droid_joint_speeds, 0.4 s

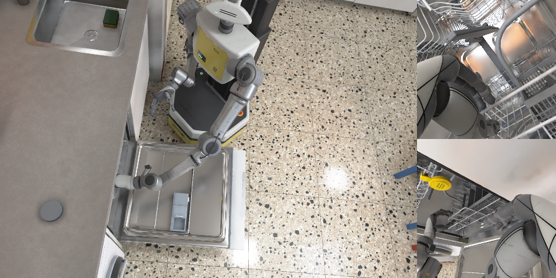R joints -21 9 -50 129 -38 -42 136, 420 3 208, 55 83 -10, 74 -54 -41, 104, tips 9 -10 133, 25 112 135, 6 113 135, -11 113 131. L joints 46 22 -34 34 -49 30 85, 852 141 130, 43 -38 -82, -62 54 -57, 23, tips 15 -31 134, 25 -70 135, 6 -71 135, -11 -71 131. Torso joints 371. Camera 978 669 1769, -37 -22 -90, -74 66 14

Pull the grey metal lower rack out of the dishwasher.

[0.00, 0.00, 0.00, 0.00, 0.00, 0.00, 0.00, 0.00, 0.000, 0.000, 0.000, 0.000, 0.000, 0.000, 0.000, 0.000, 0.000, 0.000, 0.000, 0.000, 0.01, 0.00, 0.00, -0.02, 0.01, 0.01, -0.01, 0.77, 0.000, 0.000, 0.000, 0.000, 0.000, 0.000, 0.000, 0.000, 0.000, 0.000, 0.000, 0.000, 0.000]
